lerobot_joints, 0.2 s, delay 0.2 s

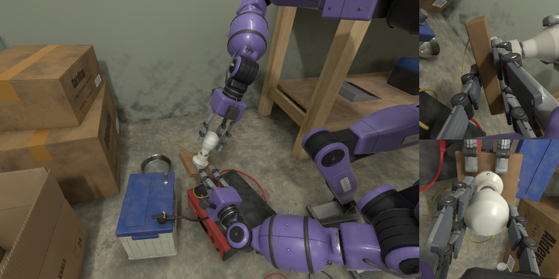R joints 49 96 -44 135 29 -50 -7, 519 -277 361, 40 7 -91, 91 -1 41, 50. L joints 56 7 -20 58 116 -52 124, 548 -221 257, 18 -98 0, -40 -7 91, 20. Torso joints 13. Camera 667 258 806, -21 -75 -63, -97 24 3
{"right_j1.pos": 49.5, "right_j2.pos": 96.3, "right_j3.pos": -44.5, "right_j4.pos": 135.2, "right_j5.pos": 29.1, "right_j6.pos": -49.7, "right_j7.pos": -7.2, "right_grip.pos": 39, "left_j1.pos": 56.3, "left_j2.pos": 7.0, "left_j3.pos": -20.1, "left_j4.pos": 58.5, "left_j5.pos": 115.6, "left_j6.pos": -52.0, "left_j7.pos": 123.6, "left_grip.pos": 15, "t1.pos": 12.8}

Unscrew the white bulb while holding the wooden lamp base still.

{"right_j1.pos": 56.0, "right_j2.pos": 97.5, "right_j3.pos": -52.2, "right_j4.pos": 135.7, "right_j5.pos": 27.4, "right_j6.pos": -49.0, "right_j7.pos": -53.6, "right_grip.pos": 32, "left_j1.pos": 56.4, "left_j2.pos": 7.0, "left_j3.pos": -19.8, "left_j4.pos": 58.0, "left_j5.pos": 115.9, "left_j6.pos": -52.7, "left_j7.pos": 122.7, "left_grip.pos": 0, "t1.pos": 12.9}
